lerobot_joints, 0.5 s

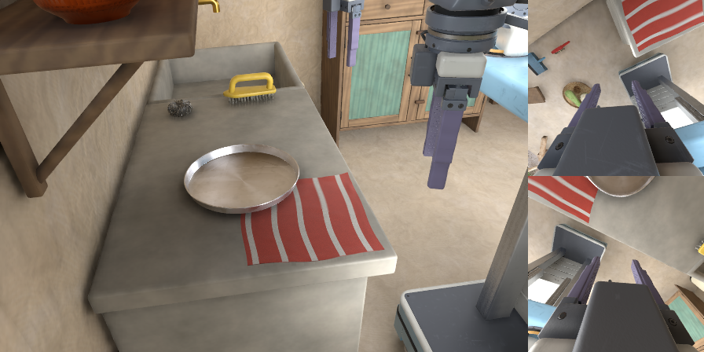R joints 17 9 129 0 42 -37, 575 -278 227, 0 0 -100, 35 -94 0, 59. L joints -1 8 126 0 46 -20, 593 182 245, 0 0 -100, -36 -93 0, 59. Torso joints 745. Camera 828 560 511, -7 -82 -56, -99 12 -6
{"right_j1.pos": 17.3, "right_j2.pos": 9.4, "right_j3.pos": 128.7, "right_j4.pos": -0.4, "right_j5.pos": 42.0, "right_j6.pos": -37.5, "right_grip.pos": 73, "left_j1.pos": -0.7, "left_j2.pos": 7.9, "left_j3.pos": 126.2, "left_j4.pos": -0.3, "left_j5.pos": 46.1, "left_j6.pos": -20.0, "left_grip.pos": 74, "t1.pos": 745.1}

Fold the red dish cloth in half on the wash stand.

{"right_j1.pos": 5.8, "right_j2.pos": 20.9, "right_j3.pos": 128.2, "right_j4.pos": 0.4, "right_j5.pos": 30.7, "right_j6.pos": -59.1, "right_grip.pos": 58, "left_j1.pos": -9.4, "left_j2.pos": 21.1, "left_j3.pos": 124.9, "left_j4.pos": 0.4, "left_j5.pos": 33.8, "left_j6.pos": -45.7, "left_grip.pos": 59, "t1.pos": 745.1}
